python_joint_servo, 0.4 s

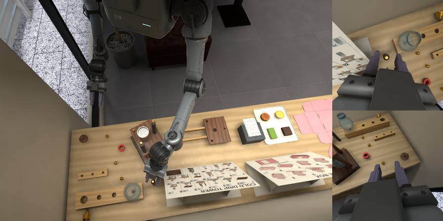R joints -34 26 -25 124 17 -30 2, 358 -166 226, 79 18 -59, 28 -96 9, 36. L joints 15 13 -3 81 -27 -63 30, 615 286 206, 50 0 -87, 0 -100 0, 40. Torso joints 617. Base. Camera 667 372 1164, -40 -15 -90, -37 93 0
right.servo_j([-0.591, 0.447, -0.443, 2.157, 0.301, -0.531, 0.042])
right.gripper.move(0.036)
left.servo_j([0.266, 0.222, -0.052, 1.416, -0.463, -1.102, 0.529])
left.gripper.move(0.040)
torso.move(0.617)
base.move(0.000, 0.000, 0.000)

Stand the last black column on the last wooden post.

right.servo_j([-0.591, 0.448, -0.443, 2.157, 0.300, -0.532, 0.043])
left.servo_j([0.261, 0.230, -0.068, 1.394, -0.440, -1.067, 0.521])
